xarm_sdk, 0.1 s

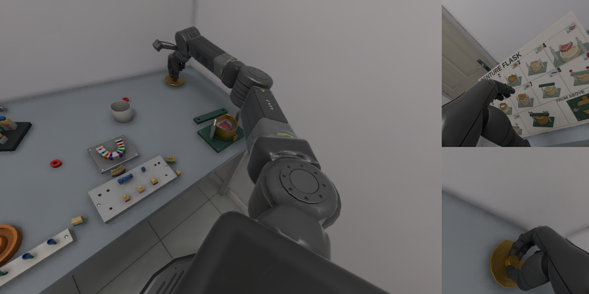R 642 -635 786, 1 0 -100, 86 -52 1, 15, tips 16 33 123, 23 64 125, 6 63 124, -10 40 61, -21 39 55. L 398 361 969, 34 0 -94, -94 0 -34, 96, tips 15 12 123, 21 -106 124, 4 -106 125, -13 -107 122, -28 -104 102. Base. Head -60 43. Camera 154 -73 1201, 19 -63 -75, -84 -50 21
right.set_servo_cartesian([642.2, -635.5, 785.8, 179.6, 0.0, 58.9])
right.set_gripper_position(135)
right.move_thumb(15.8, 33.5, 122.9)
right.move_index(23.3, 64.2, 124.6)
right.move_middle(5.8, 63.3, 124.4)
right.move_ring(-9.7, 39.9, 61.3)
right.move_little(-20.7, 39.3, 55.1)
left.set_servo_cartesian([398.5, 361.4, 969.4, -160.0, 0.1, -89.8])
left.set_gripper_position(850)
left.move_thumb(15.0, 12.0, 123.1)
left.move_index(21.1, -105.6, 124.2)
left.move_middle(4.0, -106.2, 125.3)
left.move_ring(-12.6, -106.9, 121.5)
left.move_little(-28.1, -104.4, 102.2)
base.move(0.0, 0.0, 0.0)
head.move(-59.8, 42.9)

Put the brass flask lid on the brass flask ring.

right.set_servo_cartesian([642.7, -635.4, 809.9, 179.6, -0.1, 58.9])
right.set_gripper_position(4)
right.move_thumb(19.6, 68.1, 105.0)
right.move_index(20.5, 44.8, 117.3)
right.move_middle(4.8, 44.3, 115.4)
right.move_ring(-9.7, 39.9, 58.3)
right.move_little(-20.7, 39.3, 53.1)
left.set_servo_cartesian([398.6, 361.3, 969.5, -159.9, 0.1, -89.8])
base.move(0.0, 0.2, 0.0)
